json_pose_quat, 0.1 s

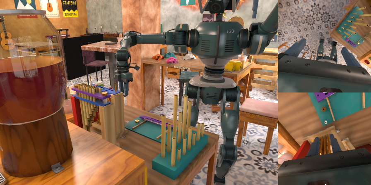R 400 -481 220, -1 -1 -100, 55 83 -1, 32. L 491 162 613, 0 0 -100, 0 -100 0, 110. Base. Camera 1423 -69 615, -90 -28 -34, -29 96 -2
{"right": {"position": [0.400, -0.481, 0.220], "rotation": [0.002, -0.288, -0.958, 0.004], "gripper": 0.032}, "left": {"position": [0.491, 0.162, 0.613], "rotation": [0.000, 1.000, 0.000, 0.000], "gripper": 0.110}, "base": [0.000, 0.000, 0.000]}

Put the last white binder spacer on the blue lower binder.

{"right": {"position": [0.398, -0.471, 0.165], "rotation": [0.001, -0.190, -0.982, 0.004]}, "left": {"position": [0.492, 0.162, 0.612]}}
